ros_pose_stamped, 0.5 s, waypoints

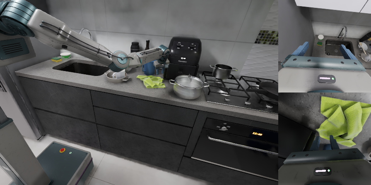R 647 -736 992, 38 5 -93, -54 83 -18, 35. L 426 390 1566, 82 0 -58, 0 -100 0, 110. Camera -368 -835 1411, 82 22 -52, 28 -96 3
right_pose: {position: {x: 0.6467, y: -0.7365, z: 0.9924}, orientation: {x: -0.294, y: 0.936, z: -0.035, w: 0.190}}
right_gripper: {position: 0.0346}
left_pose: {position: {x: 0.4264, y: 0.3898, z: 1.5658}, orientation: {x: -0.888, y: 0.001, z: -0.460, w: 0.002}}
left_gripper: {position: 0.1100}

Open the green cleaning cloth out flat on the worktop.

right_pose: {position: {x: 0.5936, y: -0.7193, z: 1.0034}, orientation: {x: -0.564, y: 0.821, z: 0.008, w: 0.093}}
right_gripper: {position: 0.0351}
left_pose: {position: {x: 0.4257, y: 0.3898, z: 1.5660}, orientation: {x: -0.888, y: 0.001, z: -0.460, w: 0.002}}
